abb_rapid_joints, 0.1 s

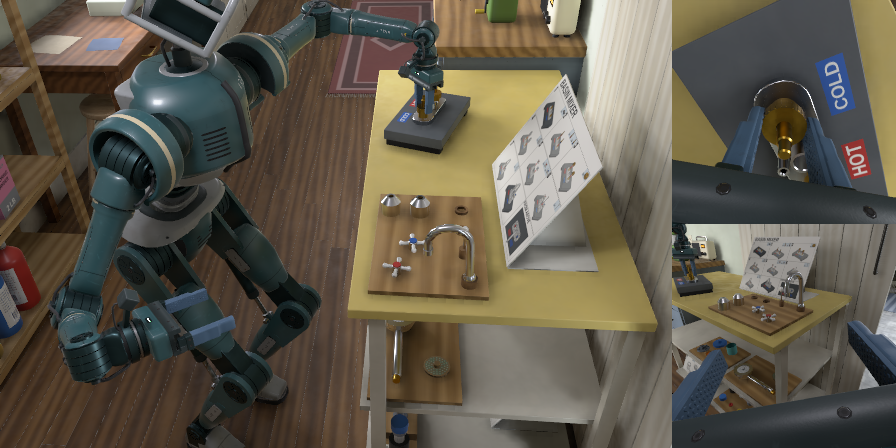R joints -14 34 51 105 124 -93 105, 333 -398 183, 52 85 -7, 84 -50 23, 110. L joints 34 94 -39 87 -87 85 -130, 354 592 95, 1 1 -100, -82 57 0, 36. Torso joints 336. Base. Camera 899 -1010 952, -37 71 -60, 90 44 -5
T_ROB_R: MoveAbsJ [-13.8,34.5,51.4,104.7,124.1,-93.1,105.1], vmax, fine, tool0;
T_ROB_R: g_MoveTo 110.0;
T_ROB_L: MoveAbsJ [34.2,94.0,-39.4,86.5,-86.7,84.8,-130.5], vmax, fine, tool0;
T_ROB_L: g_MoveTo 36.2;
Set_torso [336.3];
Set_base [0.0,0.0,0.0];

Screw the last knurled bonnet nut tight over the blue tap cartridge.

T_ROB_R: MoveAbsJ [-13.8,34.5,51.4,104.6,124.1,-93.1,105.1], vmax, fine, tool0;
T_ROB_L: MoveAbsJ [34.0,93.6,-38.8,86.6,-87.2,85.6,-156.1], vmax, fine, tool0;
T_ROB_L: g_MoveTo 25.1;
